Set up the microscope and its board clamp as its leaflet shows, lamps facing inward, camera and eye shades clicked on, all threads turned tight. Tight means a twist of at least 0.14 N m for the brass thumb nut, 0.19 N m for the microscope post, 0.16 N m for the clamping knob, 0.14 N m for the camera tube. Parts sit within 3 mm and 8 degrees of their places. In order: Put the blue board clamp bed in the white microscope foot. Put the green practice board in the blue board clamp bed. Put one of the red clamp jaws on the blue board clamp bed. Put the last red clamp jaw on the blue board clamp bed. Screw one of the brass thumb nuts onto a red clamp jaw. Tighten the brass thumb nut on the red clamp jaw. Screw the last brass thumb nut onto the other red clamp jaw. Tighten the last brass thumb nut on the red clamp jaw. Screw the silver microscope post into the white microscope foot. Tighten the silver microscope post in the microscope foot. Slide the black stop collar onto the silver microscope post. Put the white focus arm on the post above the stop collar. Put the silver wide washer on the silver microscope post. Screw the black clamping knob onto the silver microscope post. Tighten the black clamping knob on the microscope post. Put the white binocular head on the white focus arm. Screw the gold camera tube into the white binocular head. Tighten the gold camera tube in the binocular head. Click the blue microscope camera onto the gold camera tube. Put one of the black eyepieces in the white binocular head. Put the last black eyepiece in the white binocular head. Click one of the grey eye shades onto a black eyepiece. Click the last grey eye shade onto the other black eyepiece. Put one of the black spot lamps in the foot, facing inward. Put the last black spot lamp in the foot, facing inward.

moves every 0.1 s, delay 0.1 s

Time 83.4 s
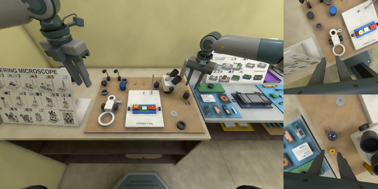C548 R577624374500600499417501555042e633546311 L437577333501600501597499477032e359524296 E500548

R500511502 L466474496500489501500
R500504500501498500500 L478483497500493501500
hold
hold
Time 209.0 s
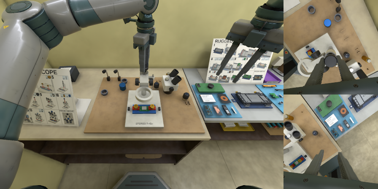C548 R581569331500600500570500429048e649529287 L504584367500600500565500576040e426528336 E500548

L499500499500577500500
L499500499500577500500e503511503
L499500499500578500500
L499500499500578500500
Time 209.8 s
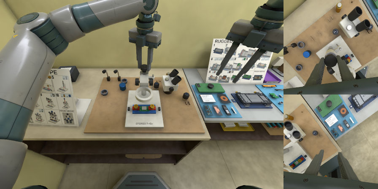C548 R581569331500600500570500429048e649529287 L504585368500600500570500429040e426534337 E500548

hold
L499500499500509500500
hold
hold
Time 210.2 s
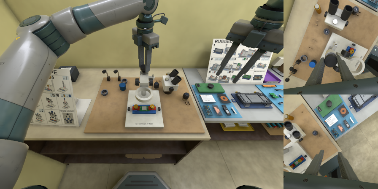C548 R581569331500600500570500429048e649529287 L504585368500600500554500416040e426535337 E500548

hold
L499500499500500500510
L499500499500496500508
L499499499500478500500
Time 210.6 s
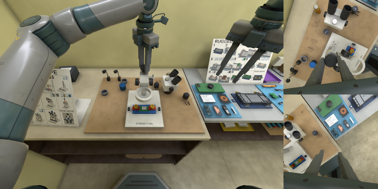C548 R581569331500600500570500429048e649529287 L504585368500600500554500416048e426535337 E500548

L499498498500457500500e501494499
L499498498500439500500
L499499499500431500500
L499499499500428500500e501494499
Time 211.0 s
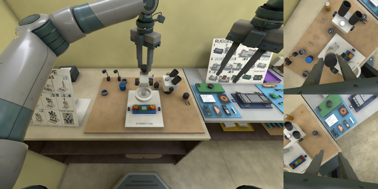C548 R581569331500600500570500429048e649529287 L504585367500600500584500447048e426533337 E500548

L499499499500427500500
L499499499500427500500e500490498
L499499499500427500500
L499499499500427500500
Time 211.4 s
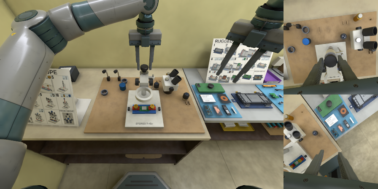C548 R581569331500600500570500429048e649529287 L504585367500600500595500531048e426530336 E500548

L499499498500427500500e500491498
L499499499500427500500
L499499499500427500500
L499499499500427500500e502491498
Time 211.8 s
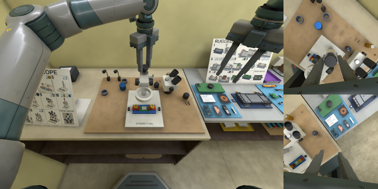C548 R581569331500600500570500429048e649529287 L504585367500600500545500589048e426528336 E500548

L499499499500427500500
L499499499500427500500e502488497
L499499498500427500500
L499499498500427500500
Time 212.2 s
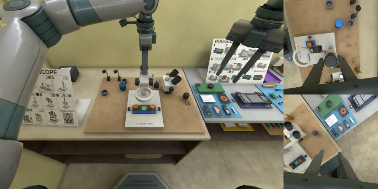C548 R581569331500600500570500429048e649529287 L504585367500600500468500595048e426524335 E500548

L499499498500427500500e503488497
L499499499500427500500
L499499499500427499500
L499498499500427499500e503486496
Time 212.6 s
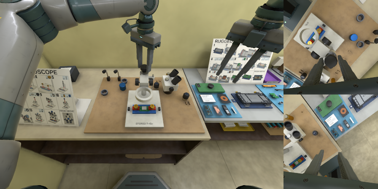C548 R581569331500600500570500429048e649529287 L504585367500600500411500545048e426520334 E500548

L499499499500427499500
L499499499500427500500
L499499499500427500500e505485495
L499499499500427500500
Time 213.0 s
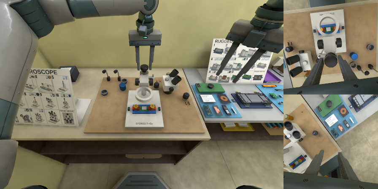C548 R581569331500600500570500429048e649529287 L504585367500600500405500468048e427515332 E500548

L498499499500427500500
L499499499500427499500e505484494
L499498499500427499500
L499499499500427499500
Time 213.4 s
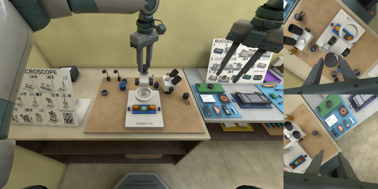C548 R581569331500600500570500429048e649529287 L504585367500600500447500415048e428510330 E500548

L499499499500430500500e508483493
L499499499500448500500
hold
hold
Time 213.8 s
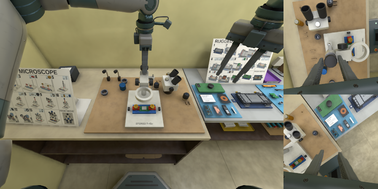C548 R581569331500600500570500429048e649529287 L504585367500600500513500401048e429505328 E500548

hold
hold
hold
L499499499500500500480
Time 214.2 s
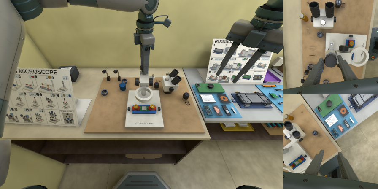C548 R581569331500600500570500429048e649529287 L504585367500600500519500402048e429505328 E500548

hold
hold
hold
L499499498500504500500
L499499498500524500500
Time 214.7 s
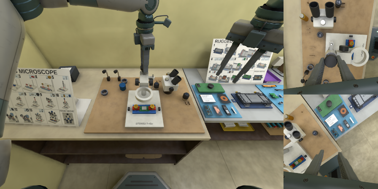C548 R581569331500600500570500429048e649529287 L504585368500600500519500402040e430505328 E500548

L499499498500547500500
L499499499500566500500e495519508
L499499499500575500500
L499499499500578500500
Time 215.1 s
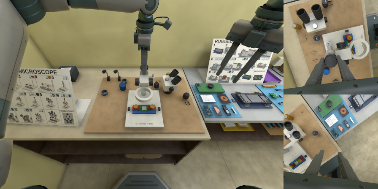C548 R581569331500600500570500429048e649529287 L504585367500600500472500404040e428509330 E500548

L499499499500579500500e496521508
L499499499500580500500
L499499499500580499500e498517506
L499499499500580499500
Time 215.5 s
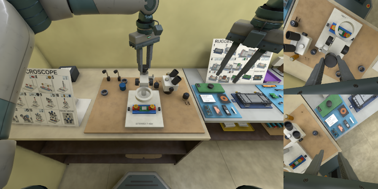C548 R581569331500600500570500429048e649529287 L504585367500600500409500458040e426516332 E500548

L499499499500580500500
L499499499500580500500
L499499499500580500500e499517505
L499499499500580499500
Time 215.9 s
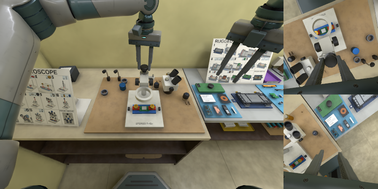C548 R581569331500600500570500429048e649529287 L504585367500600500409500541040e426521334 E500548

L500499499500580499500
L500499499500580500500e501514504
L500499499500580500500
L500499499500580499500
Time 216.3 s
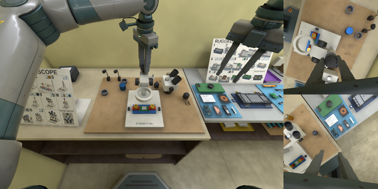C548 R581569331500600500570500429048e649529287 L504585367500600500472500596040e426525335 E500548

L500499499500580499500e500513503
L500499499500580499500
L500499498500580500500
L500499498500580500500e503512503
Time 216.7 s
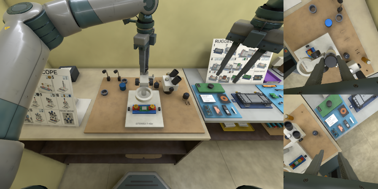C548 R581569331500600500570500429048e649529287 L504585368500600500563500578040e426529336 E500548

L500499498500580500500
L500499498500580500500e502510502
L499499498500580500500
L499499498500580500500
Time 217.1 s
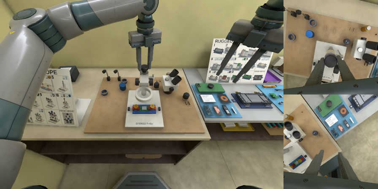C548 R581569331500600500570500429048e649529287 L504585367500600500599500513040e426532336 E500548

L499499498500580500500e502509502
L499499498500580500500
L499499498500576500500
L499499498500556500500
